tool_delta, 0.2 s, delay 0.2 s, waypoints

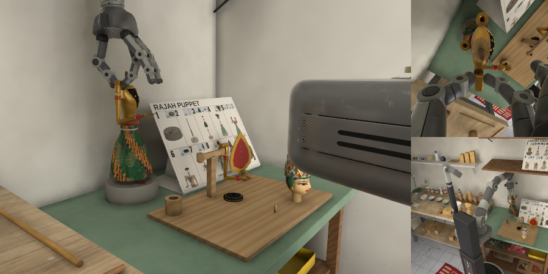R -224 5 838, 5 100 -1, 99 -5 -12, 11, tips 0 -18 175, 30 94 176, 0 16 178, -30 95 176. Base. Camera 347, 0 19 98, 100 0 0

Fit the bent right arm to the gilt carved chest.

R500500506502503500489t500509497i500500500m500487494r500500500 B500500501
